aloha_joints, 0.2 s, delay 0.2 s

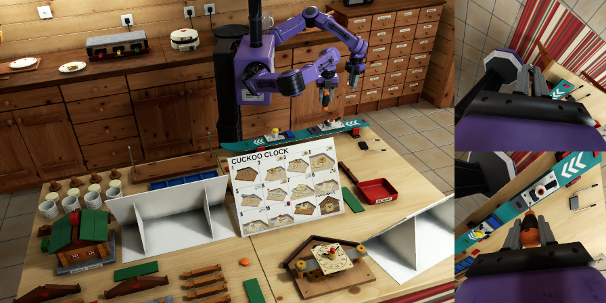R joints 123 55 70 126 79 101 -56, 377 -162 230, 1 3 -100, 100 3 1, 33. L joints 117 29 56 88 -39 -87 -62, 536 141 169, 0 0 -100, 70 -71 0, 12. Torso joints 737. Base. Camera 246 -1825 1078, -17 80 -57, 98 17 -6
[2.038, 0.503, 0.984, 1.538, -0.684, -1.514, -1.077, 0.13, 2.143, 0.956, 1.229, 2.202, 1.376, 1.771, -0.970, 0.35, 0.737, 0.000, 0.000, 0.000]

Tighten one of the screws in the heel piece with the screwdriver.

[2.037, 0.501, 0.985, 1.535, -0.683, -1.515, -1.078, 0.00, 2.079, 0.961, 1.295, 2.221, 1.301, 1.817, 0.182, 0.00, 0.737, 0.000, 0.000, 0.000]
